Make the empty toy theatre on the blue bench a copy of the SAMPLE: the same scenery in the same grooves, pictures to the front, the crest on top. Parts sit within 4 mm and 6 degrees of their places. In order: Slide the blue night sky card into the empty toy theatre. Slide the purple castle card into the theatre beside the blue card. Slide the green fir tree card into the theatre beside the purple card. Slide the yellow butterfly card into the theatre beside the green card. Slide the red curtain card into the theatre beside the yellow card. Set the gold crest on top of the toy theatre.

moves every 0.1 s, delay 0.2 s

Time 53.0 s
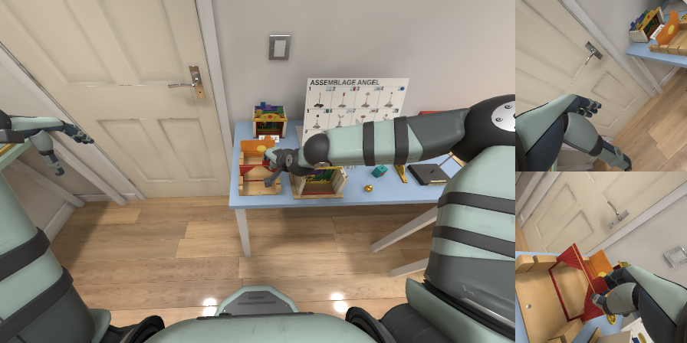C550 R512615352495598522460478589008t514540602i518564605m503559605r492527557e577535295 L396567320501600500503500400081t513510603i518411604m503411605r489410602e449508267

hold
Rt503515491i500497500m500496500
Rt503516491
Rt503515491i500497501
Rt503511491i500497501m500496500
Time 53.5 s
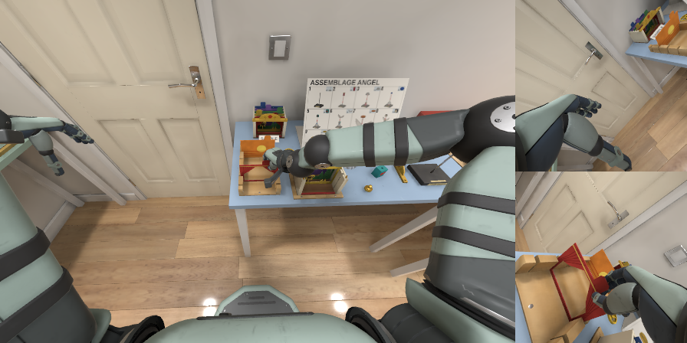C550 R512615352495598522460478589000t516549597i518562605m503556605r492527557e577535295 L396567320501600500503500400081t513510603i518411604m503411605r489410602e449508267

Rt503513488
Rt503513488
Ri500495500
Rt501511490
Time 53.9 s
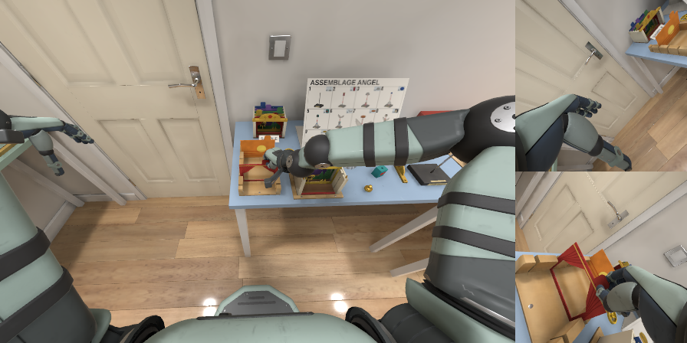C550 R512615352495598522460478589000t518554593i518564606m503557607r492527557e577535295 L396567320501600500503500400081t513510603i518411604m503411605r489410602e449508267

Rt500511490
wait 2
R501492500
R501483500
R501468499
R500455499
